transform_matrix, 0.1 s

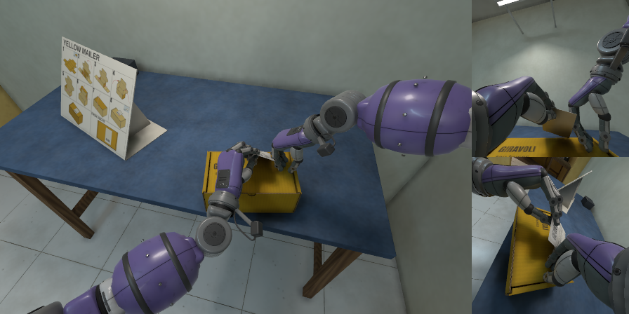R 531 -134 115, -7 -11 -99, 55 83 -13, 10, tips 15 34 125, 21 60 126, 4 60 126, -12 60 122. L 523 -45 171, 75 -54 -38, -57 -26 -78, 0, tips 15 -44 124, 22 -52 125, 5 -52 125, -12 -48 122. Base. Head 0 48. Camera 138 0 591, 67 0 -74, 0 -100 0
right matrix: -0.834 0.547 -0.071 0.531 0.551 0.827 -0.110 -0.134 -0.001 -0.131 -0.991 0.115; gripper: 0.010; thumb: 0.015 0.034 0.125; index: 0.021 0.060 0.126; middle: 0.004 0.060 0.126; ring: -0.012 0.060 0.122
left matrix: -0.318 -0.575 0.754 0.523 -0.802 -0.261 -0.537 -0.045 0.505 -0.776 -0.378 0.171; gripper: 0.000; thumb: 0.015 -0.044 0.124; index: 0.022 -0.052 0.125; middle: 0.005 -0.052 0.125; ring: -0.012 -0.048 0.122
base: 0.000 0.000 0.000
head: 0.001 0.836

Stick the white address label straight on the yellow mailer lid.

right matrix: -0.835 0.546 -0.076 0.530 0.551 0.826 -0.116 -0.135 0.000 -0.138 -0.990 0.110; gripper: 0.014; thumb: 0.016 0.034 0.125; index: 0.021 0.066 0.127; middle: 0.004 0.061 0.126
left matrix: -0.316 -0.575 0.755 0.520 -0.803 -0.262 -0.536 -0.044 0.506 -0.775 -0.378 0.182; thumb: 0.017 -0.062 0.116; index: 0.020 -0.041 0.120; middle: 0.004 -0.049 0.122
